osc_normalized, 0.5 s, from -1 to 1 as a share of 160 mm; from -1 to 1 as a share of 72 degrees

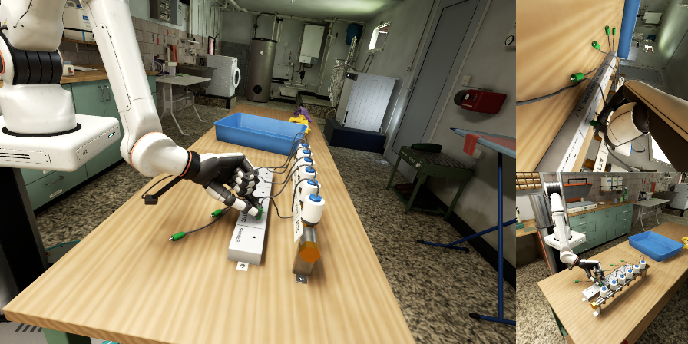R 655 -179 68, 80 -27 -53, 30 95 -3, 0, tips 22 54 175, 23 81 178, 9 64 89, -14 61 80, -31 60 73. Base. Camera 577 -721 421, 12 90 -42, 99 -7 12

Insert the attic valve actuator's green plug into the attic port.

[0.002, 0.002, -0.051, 0.000, 0.000, 0.000, 0.99, 0.007, -0.007, 0.001, -0.001, -0.009, -0.006, 0.000, 0.000, 0.000, 0.000, 0.000, 0.000, 0.000, 0.000, 0.000, 0.000, 0.000, 0.000]
